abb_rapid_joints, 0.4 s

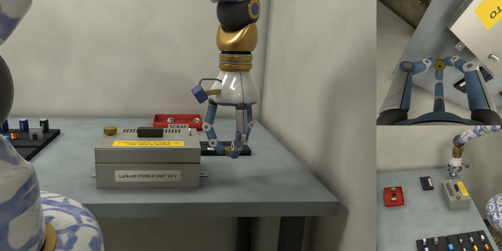R joints 20 25 -11 109 6 46 -61, 440 -208 69, 0 -1 -100, 89 46 0, 19, tips 0 -17 146, 16 9 146, -15 9 146. Torso joints 468. Base. Camera -151 -278 274, 93 25 -26, 26 -97 2
MoveAbsJ [19.6,25.1,-11.0,109.2,6.1,46.1,-61.2], vmax, fine, tool0;
g_MoveTo 19.1;
Set_thumb [0.0,-16.8,145.9];
Set_index [15.6,9.3,146.3];
Set_middle [-15.4,8.5,146.1];
Set_torso [467.9];
Set_base [0.0,0.0,0.0];

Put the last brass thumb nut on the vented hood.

MoveAbsJ [24.2,20.1,-1.3,108.0,0.3,51.9,-100.4], vmax, fine, tool0;
g_MoveTo 4.2;
Set_thumb [0.0,-5.1,140.8];
Set_index [-0.9,0.4,137.7];
Set_middle [-0.2,0.3,137.7];
Set_base [-0.1,0.0,0.0];
